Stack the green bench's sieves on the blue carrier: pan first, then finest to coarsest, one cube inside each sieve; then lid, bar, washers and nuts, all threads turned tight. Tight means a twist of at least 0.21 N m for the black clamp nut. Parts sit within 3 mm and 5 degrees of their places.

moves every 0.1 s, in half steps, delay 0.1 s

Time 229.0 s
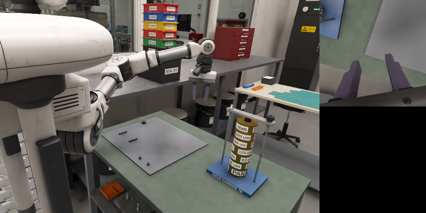C522 R544582479501600500403500525040e459546463

R432550574500468500500
R432552574500466500500
R431552576500466500500
R432550574500468500500
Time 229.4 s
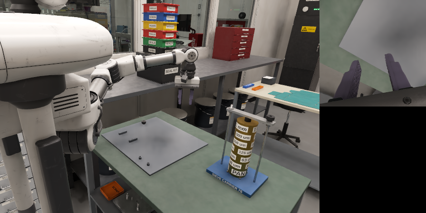C522 R529593494501600500400501501040e446550466

R432550574501468501500
R432550574501466501500
R434552576500466500500
R432552574500466500500
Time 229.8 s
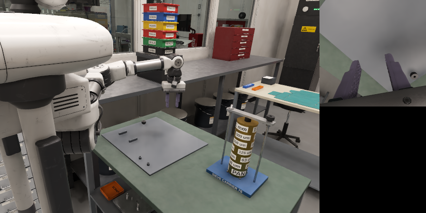C522 R515603510500600500403500477040e437555467

R432552574500468500500
R431550576500468500500
R434550576501466499500
R434550576503466500500
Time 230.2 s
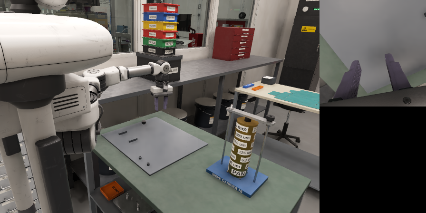C522 R501614525500600500411500455040e431561468

R432550574501468501500
R432550574500468500500
R434550573501468499500
R440552568501470499500
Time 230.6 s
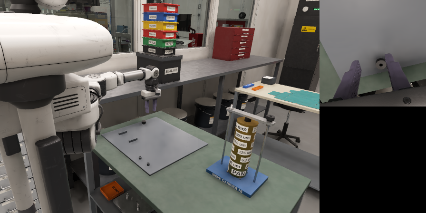C522 R486625540500600499424500435040e431566468

R458548549503478500500
R477542529501488501500
R491524514
R497510506500498500500
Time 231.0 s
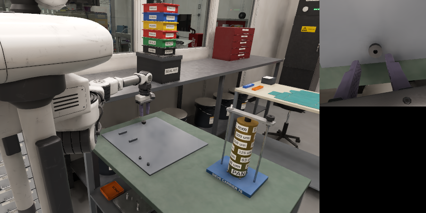C522 R478635549500600500434500425040e435572469

hold
hold
R501498499
hold
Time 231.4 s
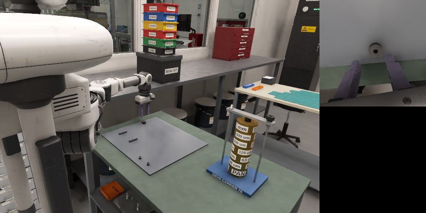C522 R478635549500600500434500425040e436573469

R500508497500500500496
R499524493
R496540490
R497548494500502500500
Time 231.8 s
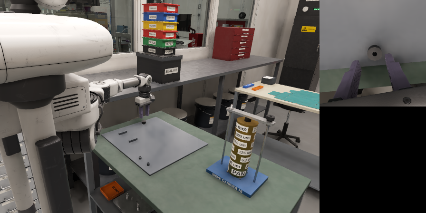C522 R478638548500600500434500425040e435574469

R499544496
R501534499
R500520500
R500510500
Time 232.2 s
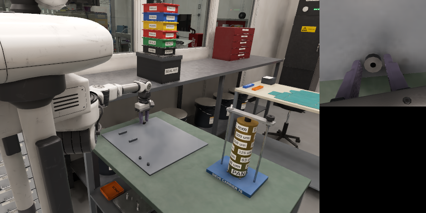C522 R478646547500600500434500425036e434578469

hold
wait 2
R499500501500500500480
hold
R500500500
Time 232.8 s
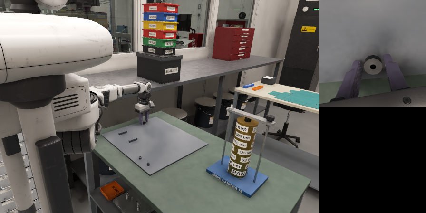C522 R477647547500600500434500425036e434579469

hold
hold
hold
hold
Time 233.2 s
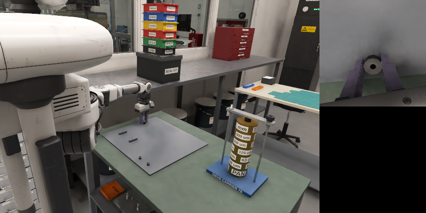C522 R477647547500600500434500425026e434579469

hold
R501488499500498500500
R503466494500496500500
R514448482500490500500
R530444465500482500500
